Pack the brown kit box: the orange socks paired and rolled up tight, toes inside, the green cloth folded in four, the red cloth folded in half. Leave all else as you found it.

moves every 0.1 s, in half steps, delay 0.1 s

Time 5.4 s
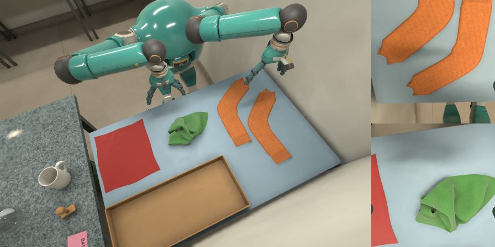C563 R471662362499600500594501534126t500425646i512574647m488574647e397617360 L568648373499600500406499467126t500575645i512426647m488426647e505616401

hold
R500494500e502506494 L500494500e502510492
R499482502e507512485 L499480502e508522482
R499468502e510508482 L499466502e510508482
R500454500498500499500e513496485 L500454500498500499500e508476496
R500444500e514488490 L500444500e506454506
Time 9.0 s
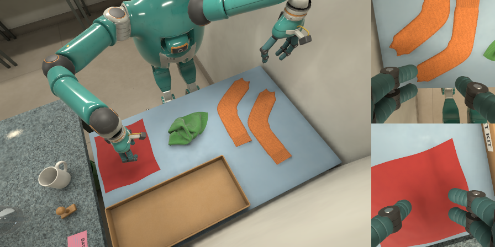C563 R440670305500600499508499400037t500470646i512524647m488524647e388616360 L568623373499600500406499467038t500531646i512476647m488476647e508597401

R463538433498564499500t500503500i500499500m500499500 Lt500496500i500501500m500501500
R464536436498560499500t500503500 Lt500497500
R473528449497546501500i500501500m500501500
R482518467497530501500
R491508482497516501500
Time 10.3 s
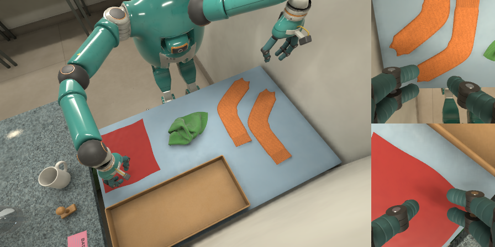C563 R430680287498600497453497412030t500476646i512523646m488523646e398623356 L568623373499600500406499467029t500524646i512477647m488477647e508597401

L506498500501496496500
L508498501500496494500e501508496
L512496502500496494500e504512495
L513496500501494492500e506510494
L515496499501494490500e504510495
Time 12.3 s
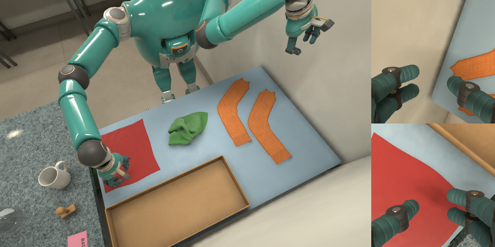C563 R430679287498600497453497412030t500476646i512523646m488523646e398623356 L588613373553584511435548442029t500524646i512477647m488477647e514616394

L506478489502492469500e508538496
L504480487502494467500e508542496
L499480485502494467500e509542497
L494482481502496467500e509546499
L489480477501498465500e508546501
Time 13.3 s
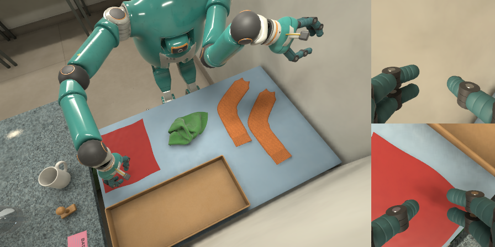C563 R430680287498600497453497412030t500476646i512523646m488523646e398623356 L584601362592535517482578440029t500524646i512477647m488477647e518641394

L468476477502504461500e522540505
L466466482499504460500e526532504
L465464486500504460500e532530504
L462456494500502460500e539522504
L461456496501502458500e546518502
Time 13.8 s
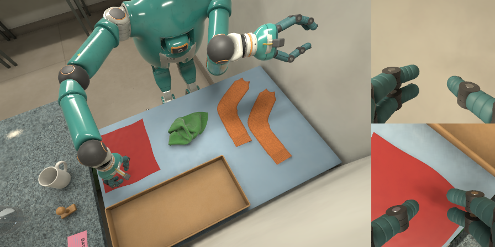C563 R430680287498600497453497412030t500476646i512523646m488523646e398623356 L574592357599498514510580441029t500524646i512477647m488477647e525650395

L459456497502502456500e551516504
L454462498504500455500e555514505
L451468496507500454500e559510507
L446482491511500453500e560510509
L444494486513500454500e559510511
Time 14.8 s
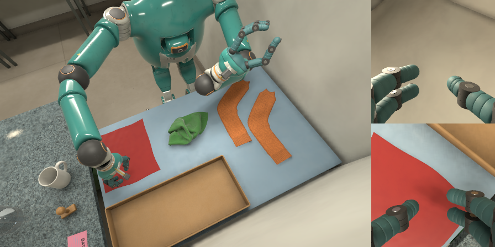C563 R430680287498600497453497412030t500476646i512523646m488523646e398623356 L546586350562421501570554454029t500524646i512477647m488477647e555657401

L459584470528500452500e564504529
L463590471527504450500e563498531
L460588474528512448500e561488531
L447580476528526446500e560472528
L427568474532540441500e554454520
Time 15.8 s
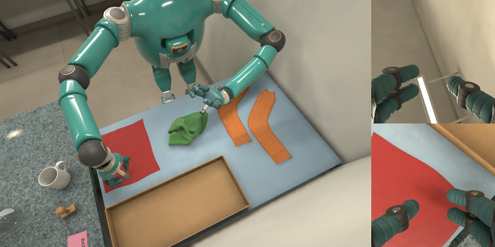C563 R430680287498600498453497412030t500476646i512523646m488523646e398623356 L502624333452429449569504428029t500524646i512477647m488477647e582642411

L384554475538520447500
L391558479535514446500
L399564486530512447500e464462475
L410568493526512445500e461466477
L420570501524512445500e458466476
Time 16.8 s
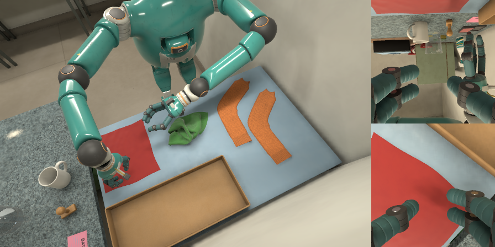C563 R430679287498600497453497412030t500476646i512523646m488523646e398623356 L455663332418535455544489411029t500524646i512477647m488477647e563618399

L494560538521512444500
L504552546519512443500
L513550549519512443500
L524538548517512442500e453470495
L532528549517512442500
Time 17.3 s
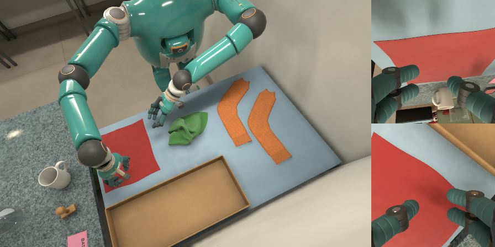C563 R430680287498600497453497412030t500476646i512523646m488523646e398623356 L456680344445579473526486405029t500524646i512477647m488477647e550609396

L541520549517512442500
L545512549516512444500e454472500
L548500545516514446500e459476503
L550488540516516446500e453478503
L551476531513522447500e454480504
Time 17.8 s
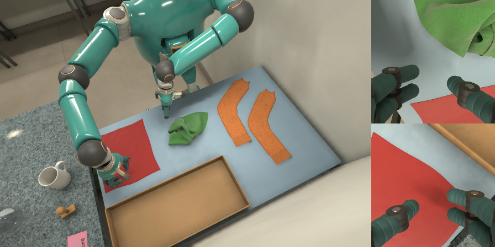C563 R430679287498600497453497412030t500476646i512523646m488523646e398623356 L469683357490599490508491401029t500524646i512477647m488477647e538602396

L549470523516530452500
L540460505516536463500
L528468492516540476500
L516474482514540488500
L510480476512538496500
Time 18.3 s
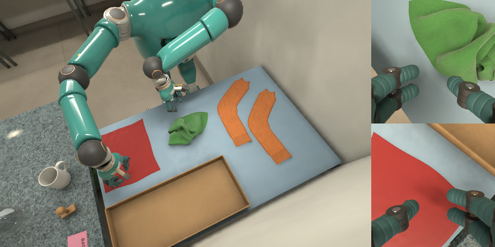C563 R430680287498600497453497412030t500476646i512523646m488523646e398623356 L480675360523597500475506403029t500524646i512477647m488477647e529598397

L507484471510538501500
L506488468510536503500
L506492468509536505500
L506494468508534507500
L508494469506532508500
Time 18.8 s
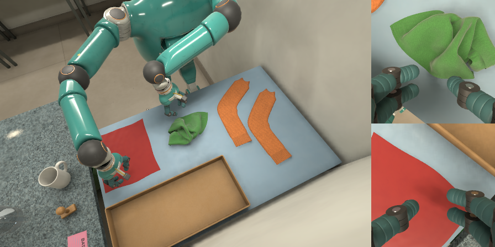C563 R430680287498600497453497412030t500476646i512523646m488523646e398623356 L482671352521598502443514419029t500524646i512477647m488477647e528601396

L510496470506530508500
L512496470504530508500
L511498472504528508500
L511500472504528508500
L513500475504526508500
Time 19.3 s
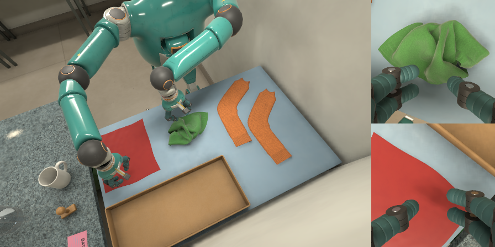C563 R430680287498600497453497412030t500476646i512523646m488523646e398623356 L485670343514599501422512439029t500524646i512477647m488477647e530605395

L514500477502524507500
L514500477501524504500
L513500479501522504500
L513502481503520505500
L514502482503520505500
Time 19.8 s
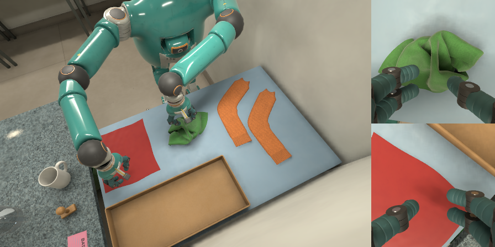C563 R430680287498600497453497412030t500476646i512523646m488523646e398623356 L488670337509600501410508458029t500524646i512477647m488477647e531608394

L514502483501518504500
L513500485501516504500
L513502487501516503500
L510502489501516503500e504514499
L510502489499514502500
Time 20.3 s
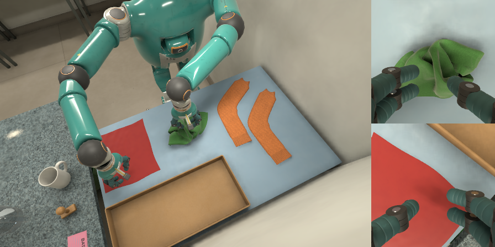C563 R430680287498600497453497412030t500476646i512523646m488523646e398623356 L492671333506600501404506474029t500524646i512477647m488477647e532610393

L512502489499512502500
L509504490501510503500
L509502492501508503500
L506502494499508502500
L506500494499506502500
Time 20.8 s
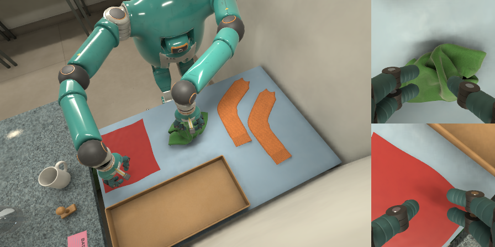C563 R430680287498600497453497412030t500476646i512523646m488523646e398623356 L494671330503600501401503484029t500524646i512477647m488477647e533613393

L505500497500506500500
L503502497500504500500
L503502497500502500500
hold
hold
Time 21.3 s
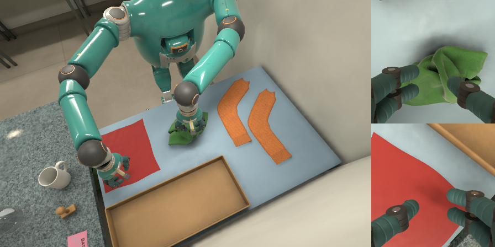C563 R430680287498600497453497412030t500476646i512523646m488523646e398623356 L495672329503600500401503488029t500524646i512477647m488477647e533613393

B500500502
B501499509
B501497519
B502496530
B503495539
B504494548
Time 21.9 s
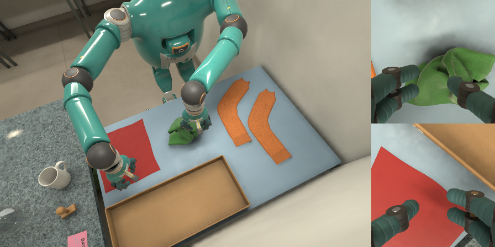C563 R439680284498600497458497409030t500476646i512523646m488523646e404623351 L502671330503600501402503483029t500524646i512477647m488477647e536613396

B504493556
B505492562
B506491568
B506491573
B506490576
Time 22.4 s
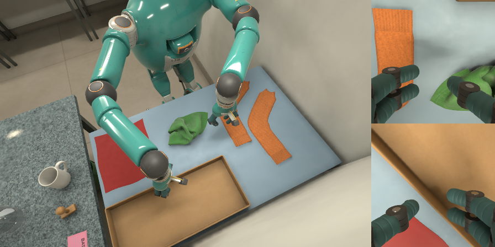C563 R478680278499600497479497402030t500476646i512523646m488523646e429623336 L530671337503600501408503462029t500524646i512477647m488477647e549613408

B506490578
B506490579
B506490579
B506490577
B506491573
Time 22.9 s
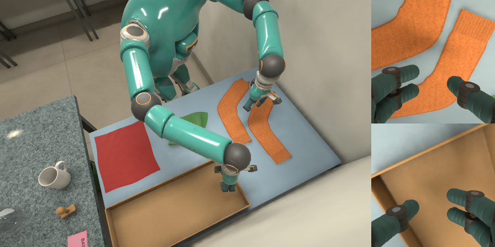C563 R531680284500600497509497400030t500476646i512523646m488523646e468623325 L563671355502600502423503436029t500524646i512477647m488477647e561613429

B506492569
B505492563
B504493557
B504494549
B503494540
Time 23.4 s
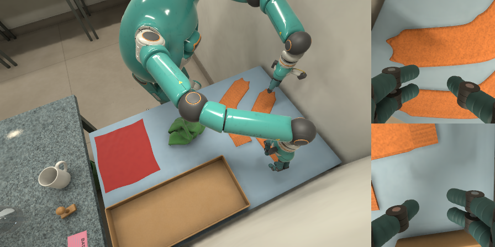C563 R574680302500600497534497406030t500476646i512523646m488523646e502623324 L587672378501600502442503419029t500524646i512477647m488477647e565613449

B502496531
B501497521
B501499511
hold
hold
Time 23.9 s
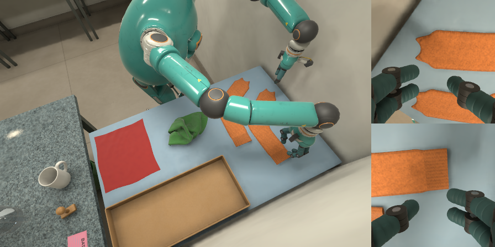C563 R590680312501600497544497410030t500476646i512523646m488523646e516623327 L595671389501600502451503413029t500524646i512477647m488477647e566613458

hold
hold
hold
hold
R500508500 L500512500
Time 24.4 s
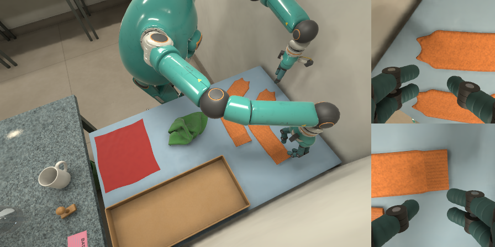C563 R590680312501600497544497410030t500476646i512523646m488523646e516623327 L595671389501600503451503413029t500524646i512477647m488477647e566613458

R500520500 L500528500
R503534501 L501546502
R503542501 L503560501
R502548499 L502568499
R502548499 L502570499
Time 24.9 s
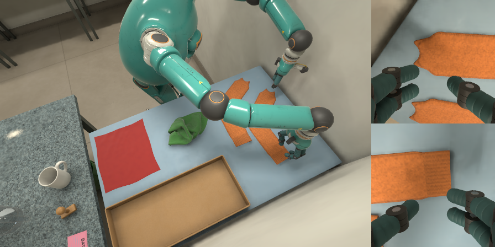C563 R590688312501600497544497410030t500476646i512523646m488523646e516626327 L595683390501600503451503413029t500524646i512477647m488477647e567618458

R502550499 L503568501
R503546501 L500564500
R503536501 L500550500
R500524500 L503534501
R500510500502500499500 L502516499
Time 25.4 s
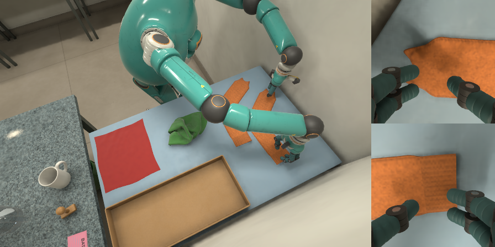C563 R591699312501600497544497410030t500476646i512523646m488523646e517632328 L595699390501600503451503413029t500524646i512477647m488477647e567628457

R500502500
R500500500
hold
R500502500 L500502500
R500510500 L500510500
R500520500 L498520501
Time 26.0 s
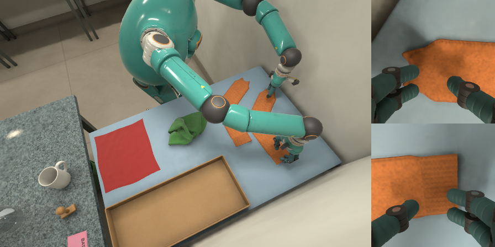C563 R591700312501600498544498410030t500476646i512523646m488523646e517633328 L595700390501600502451503413029t500524646i512477647m488477647e567629457

R500522500 L498520501
R500518500 L500516500500502500500
R502508499497500499500
hold
R500500500500500500500 L502500499
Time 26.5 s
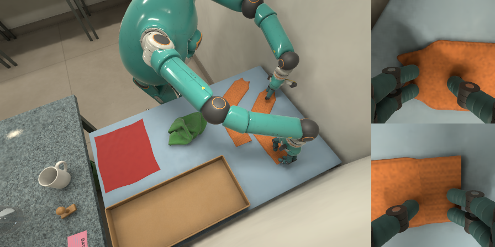C563 R591705312501600497544497410030t500476646i512523646m488523646e517636328 L595705390501600503450503414029t500524646i512477647m488477647e566632456

hold
R500500500
hold
R500502500 L498504501
R500506500 L500508500
R500510500 L501508502
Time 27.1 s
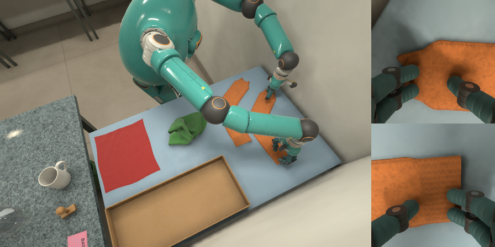C563 R591705312501600497544497410030t500476646i512523646m488523646e518636328 L595705389501600502450503413029t500523646i512477647m488477647e566632456

R499508498 L501510502t500501500
R499506498
hold
Rt500499500
Lt500502500
hold
R500508500
L501510502t500502501
hold
R499510498
hold
Rt500498501 Lt500502502
hold
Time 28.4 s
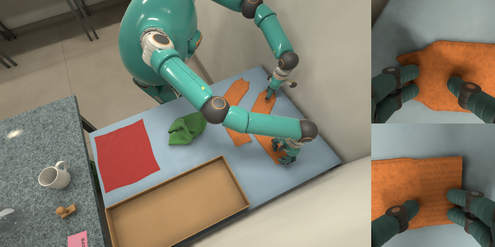C563 R591706312502600498544497410029t500476645i512523646m488523646e518636328 L595705389501600502450502413029t500524645i512477647m488477647e566632456

hold
Rt500502501i500496500m500496500 L501508502t500498501i500505500m500505500
R501510502t500504500i500495500m500495500 L499508498t500496501m500506500
R499510503 L497510497t500495500i500506500
R497510503t500504500i500495500m500495500 L497510497t500494500i500506500m500506500
R497510503t500504500i500495500m500495500 L499508498t500495500i500506500m500506500
R497510503i500495500m500495500 L499508498t500495500i500506500m500506500
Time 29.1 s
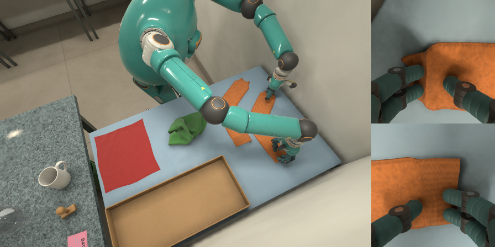C563 R591706313502600498544497410020t500480645i512518646m488518646e517636328 L595705389501600501450502413018t500519645i512483647m488483647e566632455

Rt500503501i500495500m500495500 L499508496t500495500i500506499m500506499
R496508501t500503501i500495500m500495500 L499508496t500496500i500506499m500506499
R497510503t500503501i500495500m500495500 L499508498t500496501i500505500m500506500
R497510503t500504500i500495500m500495500 L497508499t500496500i500505500
R497510503t500504500i500495500m500495500 L497508497t500496500i500505500m500505500
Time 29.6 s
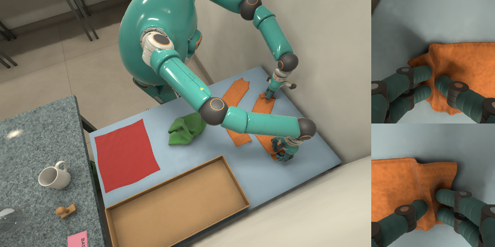C563 R590706314502600498544497410008t500486645i512511647m488511646e516636327 L594705388501600502450502413003t500511645i512491646m488492646e565633454

R497510503t500504500i500495500m500496500 L499510496t500496500i500505500m500505500
R497510503t500503501i500495500m500496500 L499510496t500496501i500505500m500506500
Rt500503501i500495500m500496500 Lt500501501i500506500
Rt500504500i500495500m500495500 L499510498t500494497i500506497m500506497
Rt500501500m500495500 Lt500487494i500511495m500512495
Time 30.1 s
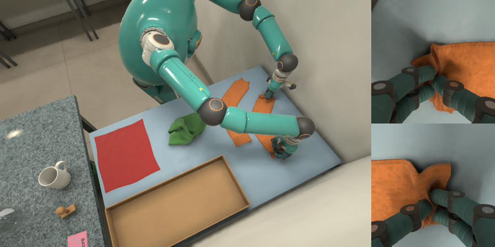C563 R590706315502600497544497410000t500491645i512505647m488506647e516636327 L594705387502600502450503413000t500508646i512495648m488495648e564633453

Rt500504498i500495498m500496498 Lt500482492i500514493m500514493
Rt500511495i500491496m500492496 Lt500483492
Rt500517492i500487493m500488494
Ri500487493m500488494 L500508500
R498488501 L500484500
R500458500 L500456500
R502456499 L499454498
